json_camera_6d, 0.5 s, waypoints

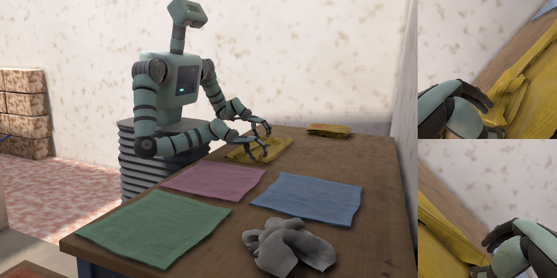R 196 68 1303, 50 87 -3, 75 -45 -49, 33, tips 13 17 104, 18 63 105, 4 62 105. L 258 -15 1610, 32 95 7, -84 24 49, 33, tips 13 -17 105, 18 -62 106, 3 -63 105. Base. Camera 1214, 1 -97 -25
{"right": {"position": [0.196, 0.068, 1.303], "rotation": [0.442, -0.222, 0.869, 0.746, -0.448, -0.493], "gripper": 0.033, "thumb": [0.013, 0.017, 0.104], "index": [0.018, 0.063, 0.105], "middle": [0.004, 0.062, 0.105]}, "left": {"position": [0.258, -0.015, 1.610], "rotation": [-0.446, 0.216, -0.869, -0.837, 0.242, 0.490], "gripper": 0.033, "thumb": [0.013, -0.017, 0.105], "index": [0.018, -0.062, 0.106], "middle": [0.003, -0.063, 0.105]}, "base": [0.000, 0.000, 0.000]}

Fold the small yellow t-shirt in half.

{"right": {"position": [0.138, 0.050, 1.328], "rotation": [0.436, -0.223, 0.872, 0.899, 0.063, -0.434], "gripper": 0.034, "thumb": [0.013, 0.016, 0.104], "index": [0.018, 0.063, 0.105], "middle": [0.004, 0.062, 0.105]}, "left": {"position": [0.214, -0.031, 1.629], "rotation": [-0.451, 0.216, -0.866, -0.892, -0.116, 0.436], "gripper": 0.033, "thumb": [0.013, -0.017, 0.105], "index": [0.018, -0.063, 0.106], "middle": [0.003, -0.063, 0.105]}, "base": [0.000, 0.000, 0.000]}
